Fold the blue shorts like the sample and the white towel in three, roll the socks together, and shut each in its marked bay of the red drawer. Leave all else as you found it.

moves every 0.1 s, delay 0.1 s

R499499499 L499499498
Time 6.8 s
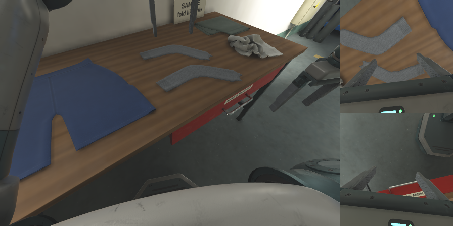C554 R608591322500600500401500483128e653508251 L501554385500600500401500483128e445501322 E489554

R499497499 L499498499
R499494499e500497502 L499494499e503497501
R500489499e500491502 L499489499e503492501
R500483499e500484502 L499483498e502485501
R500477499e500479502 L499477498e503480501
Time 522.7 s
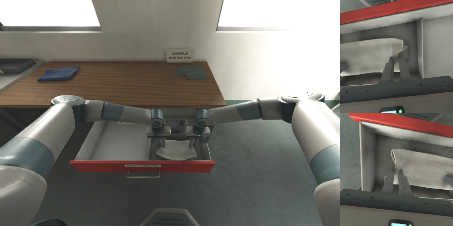C546 R533683350493600500400493502014e605572323 L485683351507600500400507502016e404583334 E502546

R500513499 L499514499
hold
hold
hold
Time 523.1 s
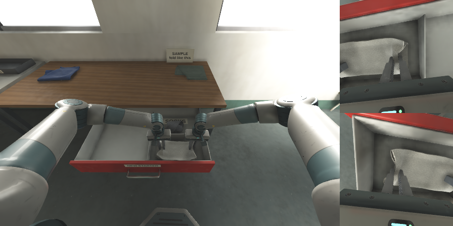C546 R533687350493600500400493502014e605574323 L485687351507600500400507502016e405586333 E502546

hold
hold
R500499500
hold
hold
R500499500
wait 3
R501501499 L499501500
R502503499 L497503500
R504506499 L495506500
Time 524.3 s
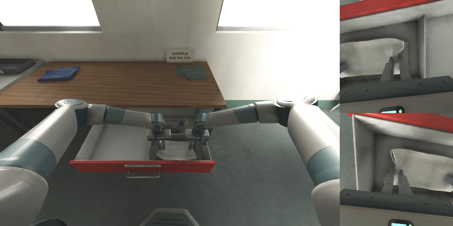C546 R533687350493600500400493502014e605575323 L485687351507600500400507502016e405586333 E502546

R506509499 L493509500
R506511499 L492511499
R506512499 L492512499500501500500
R505512499 L493512499
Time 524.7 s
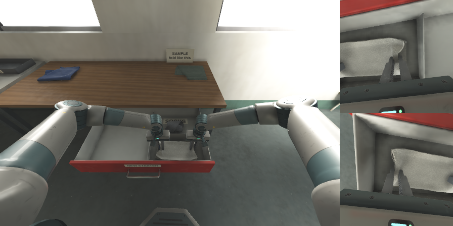C546 R535690350493600500400493502014e605577322 L483690351507600500400507502016e403588332 E502546

R505511499 L494512500
R504510499 L496510500500500500500
R503508499 L497508499
L498504499
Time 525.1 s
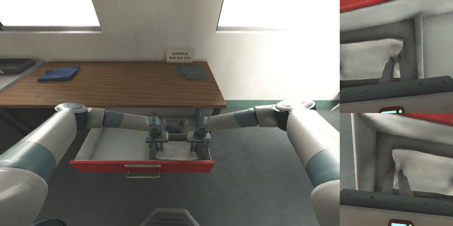C546 R537694350493600500400493502014e606579322 L481694352507600500400507503016e403590331 E502546

hold
hold
hold
R502499499500500500538 L497499499500500500536
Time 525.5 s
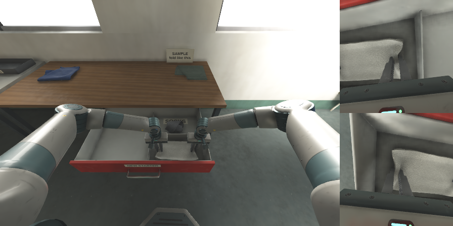C546 R537695350493600500400493502014e606580321 L481695352507600500400507503016e403590331 E502546

R504499499 L496499499
R505498499e502496500 L494498499
R505497499 L495497499
R506497499 L494497499
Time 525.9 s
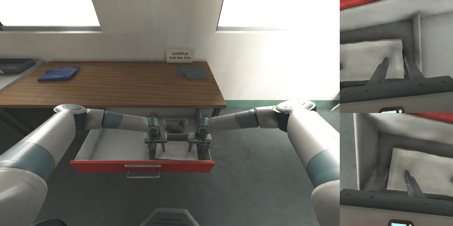C546 R538695350493600500400493502052e606579321 L479695352507600500400507503052e401590330 E502546

R506498499 L494498499
hold
hold
hold
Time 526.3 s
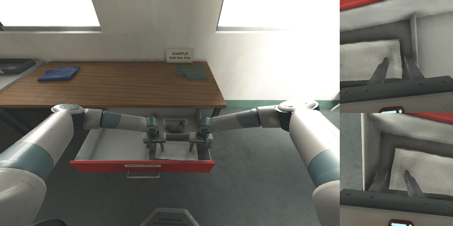C546 R540695350493600500400493502052e607578321 L478695352507600500400507503052e400589330 E502546

hold
R500493499 L499493500
R500487499 L499487499
R500477499 L499477499
R500471499 L499471499
